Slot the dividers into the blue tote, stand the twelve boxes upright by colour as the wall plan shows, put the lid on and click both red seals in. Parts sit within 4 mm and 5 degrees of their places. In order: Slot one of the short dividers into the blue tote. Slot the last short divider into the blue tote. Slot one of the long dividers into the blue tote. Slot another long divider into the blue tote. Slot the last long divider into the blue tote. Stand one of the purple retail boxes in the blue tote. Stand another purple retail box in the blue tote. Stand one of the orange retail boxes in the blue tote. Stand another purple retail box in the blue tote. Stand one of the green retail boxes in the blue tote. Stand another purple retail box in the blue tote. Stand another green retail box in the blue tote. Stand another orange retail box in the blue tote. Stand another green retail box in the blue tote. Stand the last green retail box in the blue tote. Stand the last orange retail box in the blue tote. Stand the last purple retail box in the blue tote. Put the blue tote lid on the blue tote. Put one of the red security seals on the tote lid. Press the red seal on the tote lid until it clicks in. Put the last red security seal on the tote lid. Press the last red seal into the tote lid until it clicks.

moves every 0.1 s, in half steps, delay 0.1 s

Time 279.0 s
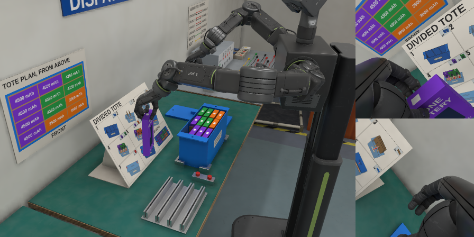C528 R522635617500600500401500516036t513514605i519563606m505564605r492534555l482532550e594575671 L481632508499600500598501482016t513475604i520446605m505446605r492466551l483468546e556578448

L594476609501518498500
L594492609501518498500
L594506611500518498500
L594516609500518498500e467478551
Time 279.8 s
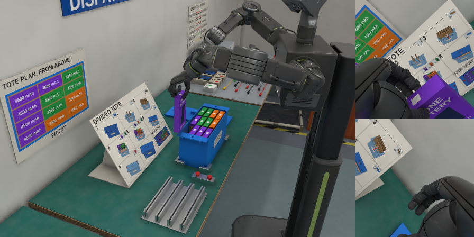C528 R522635618500600500401500516036t513514605i519563606m505564605r492534555l482532550e594575671 L510631543499600500593501464016t513475604i520446605m505446605r492466551l483468546e548570463

L539508542501506498500
hold
hold
hold
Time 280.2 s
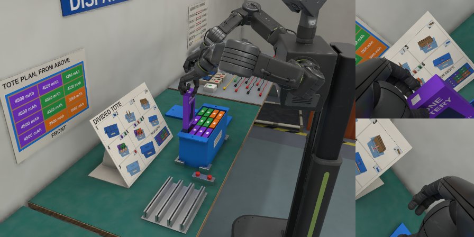C528 R522635618500600500401500516036t513514605i519563606m505564605r492534555l482532550e594575671 L516633550500600500592500460016t513475604i520446605m505446605r492466551l483468546e546570467

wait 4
L501500498
hold
hold
hold
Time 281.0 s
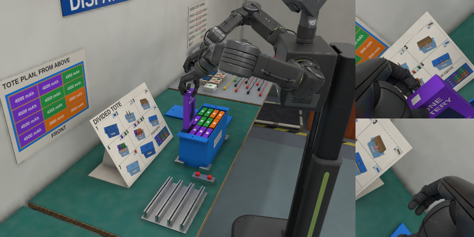C528 R522635618500600500401500516036t513514605i519563606m505564605r492534555l482532550e594575671 L516633550500600500592500460016t513475604i520446605m505446605r492466551l483468546e546570467

L502512500500502502500
L502526500
L504536499
L504538499500500502500
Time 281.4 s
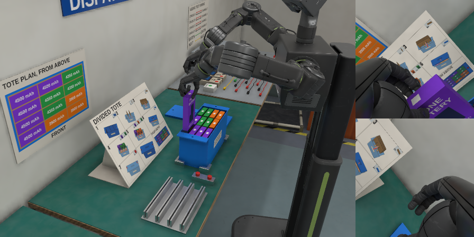C528 R522635618500600500401500516036t513514605i519563606m505564605r492534555l482532550e594575671 L516636550500600500591500460016t513475604i520446605m505446605r492466551l483468546e545572467

L504536499500500502500
L504532499
L501522498
hold
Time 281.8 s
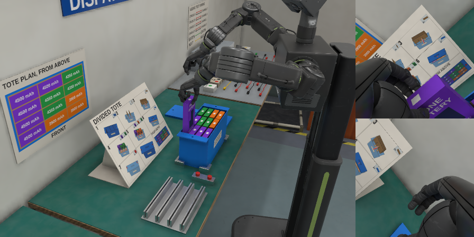C528 R522635618500600500401500516036t513514605i519563606m505564605r492534555l482532550e594575671 L516642550499600500591501460016t513475604i520446605m505446605r492466551l483468546e543575468

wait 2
L504498499
hold
L502510500
L502528500e492512508
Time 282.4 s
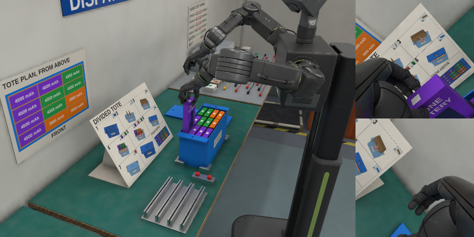C528 R522635618500600500401500516036t513514605i519563606m505564605r492534555l482532550e594575671 L516643550499600500591501460016t513475604i520446605m505446605r492466551l483468546e543576467

L502554500e486526511
L502578500e480542513
L502592500e477556518
L504596499e478560520
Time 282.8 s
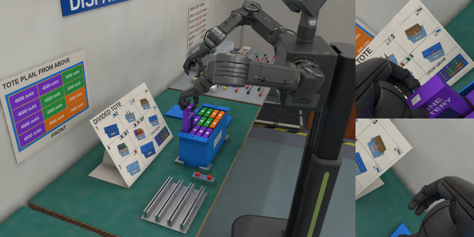C528 R522635618500600500401500516036t513514605i519563606m505564605r492534555l482532550e594575671 L516654550499600500591501460016t513475604i520446605m505446605r492466551l483468546e540581470

L504586499
L504570499
L504548499
hold
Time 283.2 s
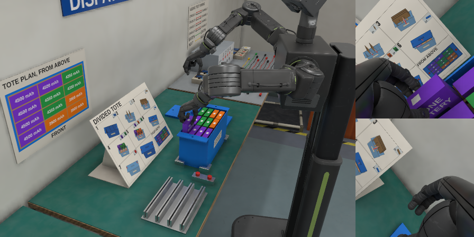C528 R522635618500600500401500516036t513514605i519563606m505564605r492534555l482532550e594575671 L516666550499600500591501460016t513475604i520446605m505446605r492466551l483468546e538589472

L503510497
hold
hold
hold
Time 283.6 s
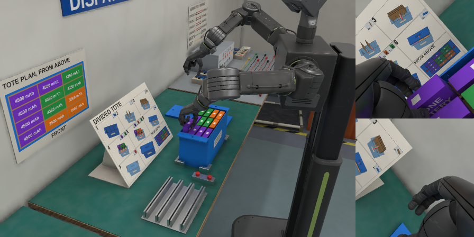C528 R522635618500600500401500516036t513514605i519563606m505564605r492534555l482532550e594575671 L516668550499600500591501460016t513475604i520446605m505446605r492466551l483468546e538591472

R505510505500492500500 L502500500t501490497i499505499m500505498
R507522511500484500500 Lt499500500i500501500m500501500
R511538520500474500500 Lt500501500i500499500m500499500
R513550528500466500500e536556531 L502496500t500501500i500498500m500498500
R514560534500460500500 L502494500t500501500i500497500m500498500
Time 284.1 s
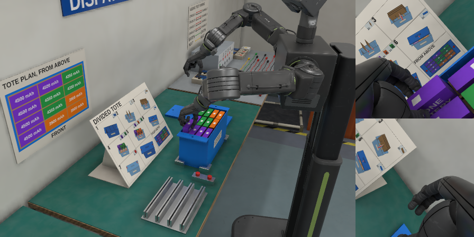C528 R523639620500600500400500507036t513514605i519563606m505564605r492534555l482532550e597580674 L516668550499600500591501460020t513478605i520445605m505445606r492466551l483468546e537591472

R517566535500456500500 L502490500t500502500i500497500m500497500
R515568538498454500500e547556526 L502482500t500507500i500493500m500493500r500500502l500500501
R515568538498454500500 L501474498l500500503
R515568538499454502500 L501462498t500505500
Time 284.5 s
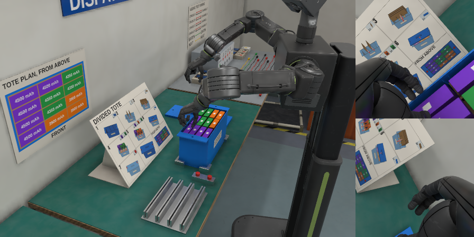C528 R525650626501600500402501482036t513514605i519563606m505564605r492534555l482532550e605590678 L516666550499600500591501460029t513481604i520439605m505439605r492466552l483468547e538589471

R517568537500454502500e531540511 L501452498r500500502
R517568537500454502500 L501438496e513456487
R517568537500454500500 L499426488500502500500r500500502
R515568538500452502500 L493414469500506500500l500499501
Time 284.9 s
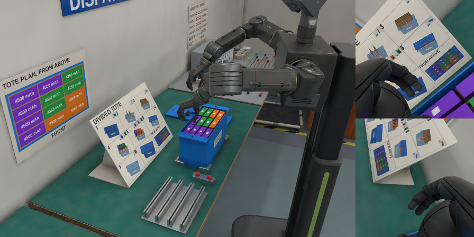C528 R528662632500600500410500457036t513514605i519563606m505564605r492534555l482532550e609595680 L516658550499600501591501459035t512485604i520437605m505437605r492466554l483468549e540583469

R515568538500452502500 L488408447500508500500
R515568536500452502500 L481406430500512498500
R515568536500454502500 L479406421500514498500e570462415
R515568536500454502500 L478408415500514498500e574470421
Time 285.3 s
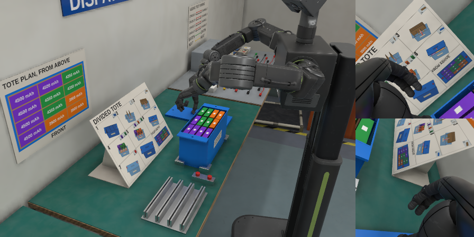C528 R530673638500600499425500434036t513514605i519563606m505564605r492534555l482532550e608599680 L513644542499600500589501455035t512485604i520437605m505437605r492466555l482467550e549576457

R515568536500454502500 L476408415500514500500
R515566538502454500500 L476412417500514500500
R515564536502456500500 L477416421500512498500
R513554528500462500500 L482428432498512499500
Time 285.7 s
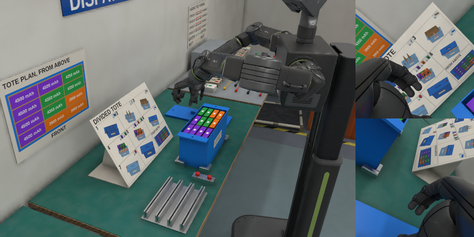C528 R532685644500600500444500417036t513514605i519563606m505564605r492534555l482532550e605604679 L509629528499600501585501448035t512485604i520437605m505437605r492466555l482467550e561574445

R511544522500468502500 L487442446
R507526513500480502500 L492464465498506500500
R506512507 L498480482
hold
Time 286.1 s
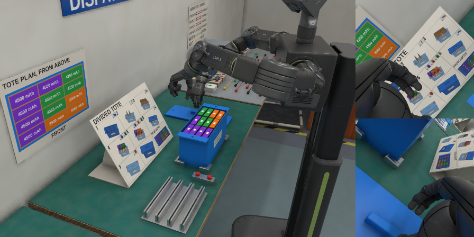C528 R533692648500600500459500409036t513514605i519563606m505564605r492534555l482532550e602608678 L507620520500600500583500444035t512485604i520437605m505437605r492466555l482467550e565575441

hold
hold
R502528500t500503500i500496500m500497500
R502556500t500505500i500494500m500495500
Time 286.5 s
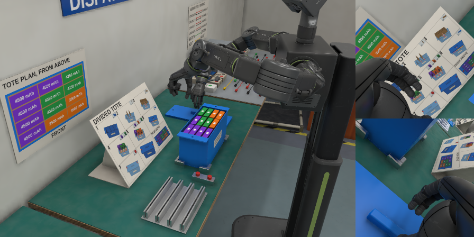C528 R533692648500600500459500409035t513515605i519562606m505563605r492534555l482532550e602608678 L507620519500600500583500444035t512485604i520437605m505437605r492466555l482467550e565575441

R502572500t500505500i500494500m500495500
R502566500t500505500i500494500m500495500
R502544500t500504500i500494500m500495500 L502500500
Rt500504500i500494500m500495500
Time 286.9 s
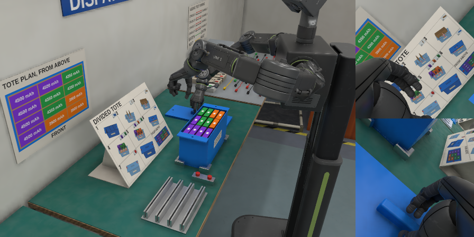C528 R533703648500600500459500409022t513521605i520555606m505557605r492534555l482532550e599614675 L507620519500600500583500444035t512485604i520437605m505437605r492466555l482467550e565575441

Rt500505500i500494500m500495500
Rt500505500i500494500m500495500
Rt499505500i500499499m501495500
Rt499505500m501495500
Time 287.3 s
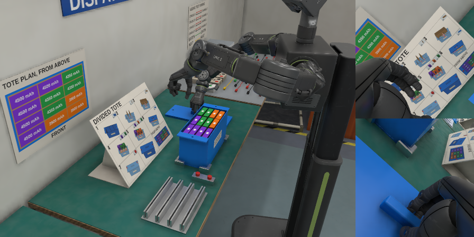C528 R533704648500600500459500409012t513526605i520550606m505551606r492534555l482532550e598615675 L507620519500600500583500444035t512485604i520437605m505437605r492466555l482467550e565575441

Rt500501500i500496499m500499500
Rt501508497i499492498m499496497r500500499l500501499
Rt502515495i498488497m499493496r500500497l500500498
Rt502520492i498488496m499491495l501500498
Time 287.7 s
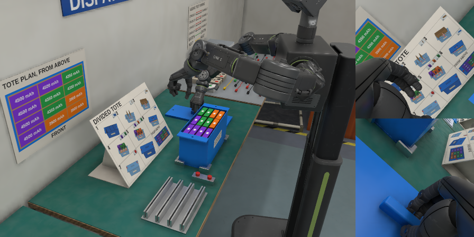C528 R533704648500600500459500409010t513527605i520549606m505549605r492534554l482533549e598615675 L507620519500600500583500444035t512485604i520437605m505437605r492466555l482467550e565575441

R502500500500498500500l501500498
Ri498488496r500500498l501501498
Rr500500498
Rr500500498l500500498
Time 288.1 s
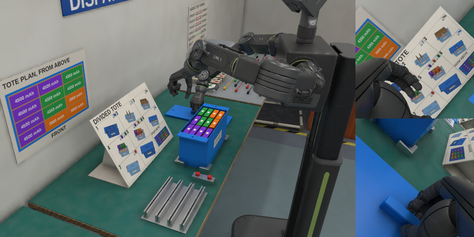C528 R533704648500600500460500408009t513527604i520549606m504549605r492534551l482533546e598615675 L507620519500600500583500444035t512485604i520437605m505437605r492466555l482467550e565575441

Ri498492497l501499499
hold
Rl501499500
hold
hold
Ri499492498
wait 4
R502488500e496488501
R502474500
R502452500
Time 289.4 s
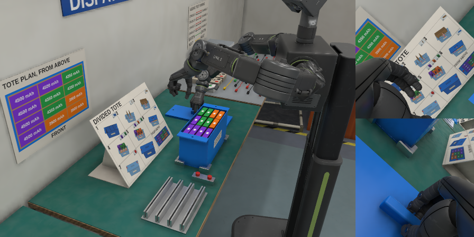C528 R534704648500600500460500408009t513528604i520549607m504549605r492534551l483532546e598613675 L507620520500600500583500444035t512485604i520437605m505437605r492466555l482467550e565575441

R501434498
R501412498500502500500
R501396498500504500500
R500376500500510500500
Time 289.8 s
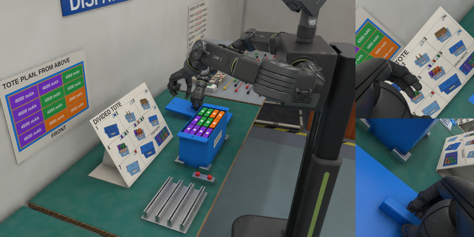C528 R533693648500600500459500409009t513528604i520550607m504550605r492534551l483532546e603607678 L507620520500600500583500444035t512485604i520437605m505437605r492466555l482467550e565575441

R502364500500518500500e549450517
R502354500500526500500
R503352497500534500500
R503356493500542498500
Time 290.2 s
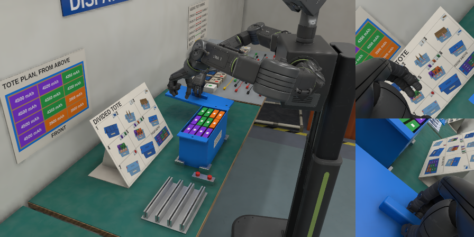C528 R533671648500600500450500413009t513528604i520550607m504550605r492534551l483532546e613600681 L507620520500600500583500444035t512485604i520437605m505437605r492466555l482467550e565575441

R501364487500548498500
R502380473498550500500
R502400454498550500500
R504424429498550500500
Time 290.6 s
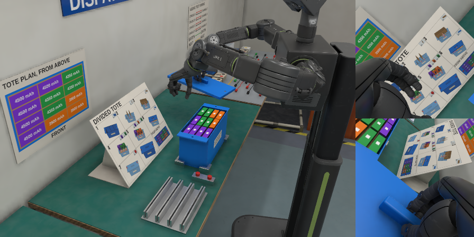C528 R533650646500600500429500429009t513528604i520550607m504550605r492534551l483532546e620597681 L507620520500600500583500444035t512485604i520437605m505437605r492466555l482467550e565575441

R503446407500550500500
R503468384500552500500
R504482368500552500500e432468489
R506492359498552500500
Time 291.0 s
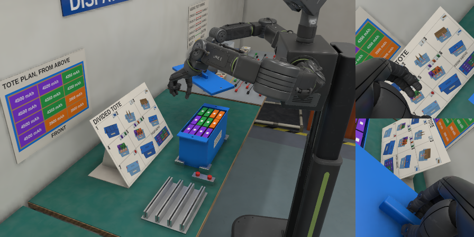C528 R534642631500600501412501452009t513528604i520550607m504550605r492534551l483532546e616594681 L507620520500600500583500444035t512485604i520437605m505437605r492466555l482467550e565575441

R505496357498552500500
R505496355498552500500
R505498355499552502500
R505506357499552502500e328452401
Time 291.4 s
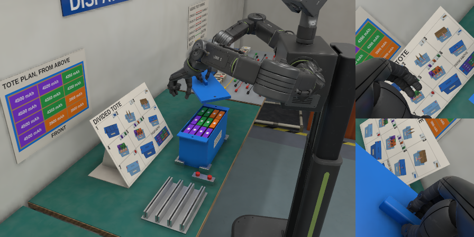C528 R534641608501600501402501480009t513528604i520550607m504550605r492534551l483532546e594587674 L507620519500600500583500444035t512485604i520437605m505437605r492466555l482467550e565575442

R506516359497550503500e334434371
R505532365496550501500e343430342
R504546371498550500500e360430317
R505560382500550500500e383444300
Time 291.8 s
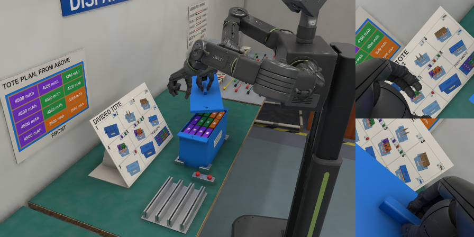C528 R534645585501600500400501508009t513528604i520550607m504550605r492534551l483532546e568576651 L507620519500600500583500444035t512485604i520437605m505437605r492466555l482467550e565575441

R507568391500548502500e407460298
R506568421500542502500e438478328
R506560449500532502500e462494373
R505540478498520500500e483500428
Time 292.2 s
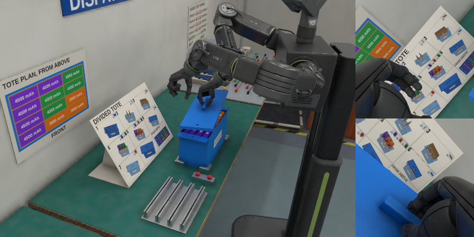C528 R535656568500600501406500534009t513528604i520550607m504550605r492534551l483532546e555571622 L507620519500600500583500444035t512485604i520437605m505437605r492466555l482467550e565575441

R504520493498510500500
hold
hold
hold
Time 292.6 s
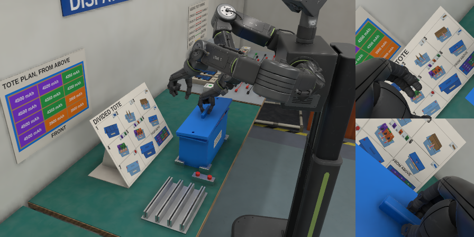C528 R535660566500600500408500540009t513528604i520550607m504550605r492534551l483532546e554571618 L507620519500600500583500444035t512485604i520437605m505437605r492466555l482467550e565575442

hold
R501500504497500503500e502498501
R498502509493500504500e505494503
R499506513491500506500
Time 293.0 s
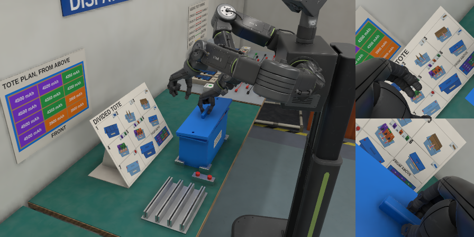C528 R535660566500600499408500540009t513528604i520550607m504550605r492534551l483532546e554571618 L507620519500600500583500444035t512485604i520437605m505437605r492466555l482467550e565575441

R499506513491500506500
R498508511491498506500
R498510509493498504500
R499516506
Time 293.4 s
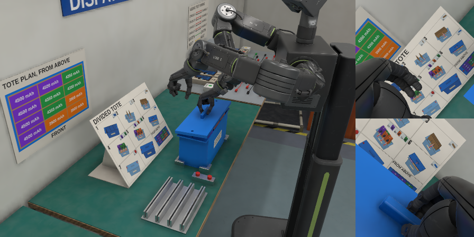C528 R534662568496600494408499539009t513528604i520550607m504550605r492534551l483532546e554572620 L507620519500600500583500444035t512485604i520437605m505437605r492466555l482467550e565575441

R501518504
R501518498
R502514491
R507510488502500501500e494504473
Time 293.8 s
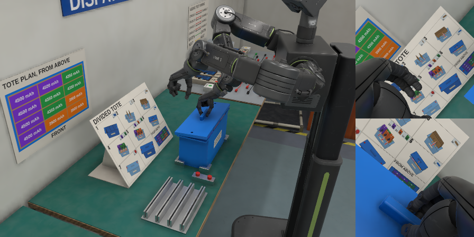C528 R533665568496600493408499539009t513528604i520550607m504550605r492534551l483532546e553574620 L507620519500600500583500444035t512485604i520437605m505437605r492466555l482467550e565575441

R512508489504500501500e496496464
R513506493505500503500e496494466
R511506495505500503500e496498476
R508504498503500503500e498502482
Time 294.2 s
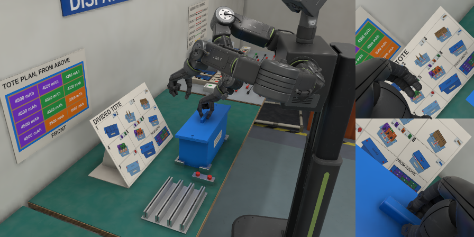C528 R535666566495600495408498539009t513528604i520550607m504550605r492534551l483532546e553574615 L507620519500600500583500444035t512485604i520437605m505437605r492466555l482467550e565575441

R506504499503500503500e497504488
R504502501501500506500
R504502501501500506500
R502502501501500506500
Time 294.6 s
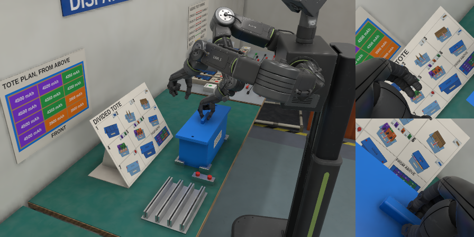C528 R535667566493600497408495539009t513528604i520550607m504550605r492534551l483532546e552574613 L507620519500600500583500444035t512485604i520437605m505437605r492466555l482467550e565575441

R501502504
R501502504
hold
hold
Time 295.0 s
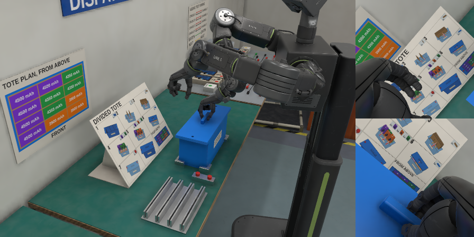C528 R535668566491600497408492539009t513528604i520550607m504550605r492534551l483532546e552575613 L507620519500600500583500444035t512485604i520437605m505437605r492466555l482467550e565575441

Rt501514495i499493498m500494497l500499500
R501500504t500505498i500498499m500498499l499500500
R501498504t500499500i500501500m500501500l500501500
Rt500499500i500502500m500501500l500501500
R502496501t500499500i499502500m500502500l501500500
R502492501t500498500i499503500m500503500
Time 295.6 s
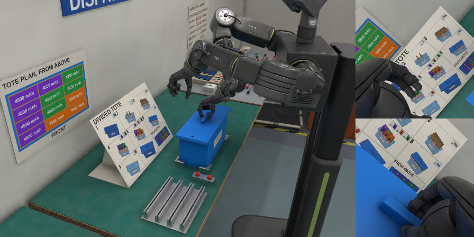C528 R534667567491600497408493539013t513526604i521551607m504551605r492534550l482533546e552575613 L507620519500600500583500444035t512485604i520437605m505437605r492466555l482467550e565575442

R502482501t500495500i499506499m500506500r500500501l501500501
R502472501t500489500i500512499m500511500r500500502
R502462501i500511499r500499502l500500501
R503452497500498502500t500494500m501506500r500499502l500500501
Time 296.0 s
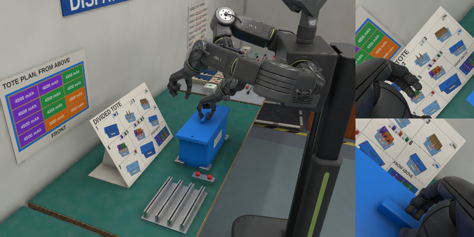C528 R535665567491600497408493539028t513519604i520560606m504560605r492534552l483532546e553572614 L507620519500600500583500444035t512485604i520437605m505437605r492466555l482467550e565575441

R504450481502492500500i500502499r500500502l500500501e515462494
R504454458504482499500r500500502l500500501e513464478
R505468427503470497500i500499500l500500502e506476457
R505482400503460497500r500500501e493508452
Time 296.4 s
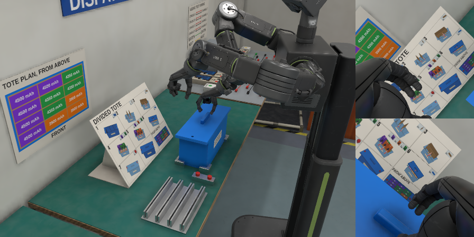C528 R535657563491600498406492534036t513515604i520564605m505563605r492533554l482532548e555566612 L507620519500600500583500444035t512485604i520437605m505437605r492466555l482467550e565575441

R505494384503454497500r500501501e478544460
R506498379503450497500e470576470
R506502379503450497500l500501501e468596477
R507504381501448498500e471606474
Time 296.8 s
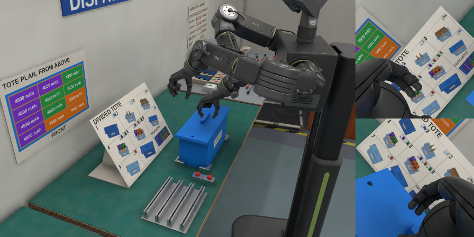C528 R535656544494600499401494509036t513515604i520563605m505563605r492534555l482532549e551575605 L507620519500600500583500444035t512485604i520437605m505437605r492466555l482467550e565575442

R506516386501450498500e476610469
R505528392501450498500e482610469
R504548403501450498500e489618470
R504566413501448498500e497632478
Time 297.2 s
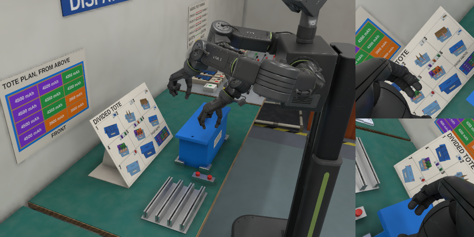C528 R536659525496600500402496480036t513515604i520563605m505563605r492534555l482533550e548593600 L507620519500600500583500444035t512485604i520437605m505437605r492466555l482467550e565575442

R505584425500448498500e506644484
R504598437500450498500e517648492
R505606452500450498500e524638498
R504608466500452498500e530624503
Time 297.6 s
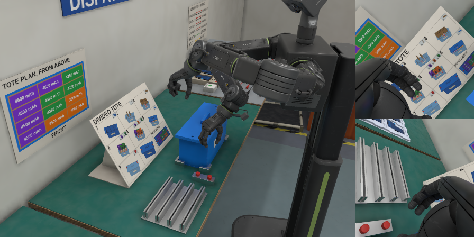C528 R536672512498600501412499453036t513515604i520563605m505563605r492534555l482533550e550615597 L507620519500600500583500444035t512485604i520437605m505437605r492466555l482467550e565575442

R504598481500458498500e531604509
R504582491498466499500e529582512
R502554500e521554509
R502528501498490500500e512528505
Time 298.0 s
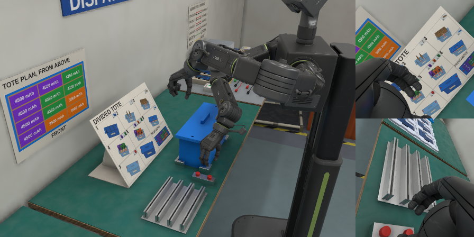C528 R536687508500600501425500434036t513515604i520563605m505563605r492534555l482533550e554629599 L507620519500600500583500444035t512485604i520437605m505437605r492466555l482467550e565575442

Re505512503
hold
hold
hold
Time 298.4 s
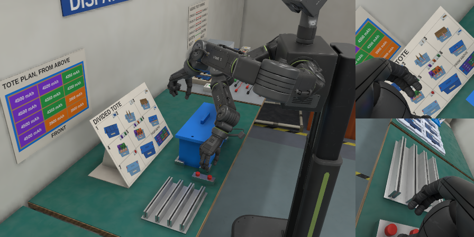C528 R537690508500600500426500432036t513515604i520563605m505563605r492534555l482533550e555631599 L507620519500600500583500444035t512485604i520437605m505437605r492466555l482467550e565575442

hold
hold
R503500503
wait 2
R502526501t500505500i500495500m500496500e516532500
R502554501e533562498
R502570501i500495500m500496500e545578498
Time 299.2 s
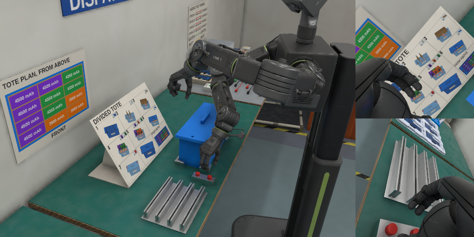C528 R536691508500600500426500432032t513517604i520561605m505561605r492534555l482533550e557635599 L507620519500600500583500444035t512485604i520437605m505437605r492466555l482467550e565575442

R503566503t499504500i500495500m500496500e544570496
R503544503500500500500i500495500m500496500e530546497
Rt500504500i500495500m500496500
Rt500504500i500495500m500496500
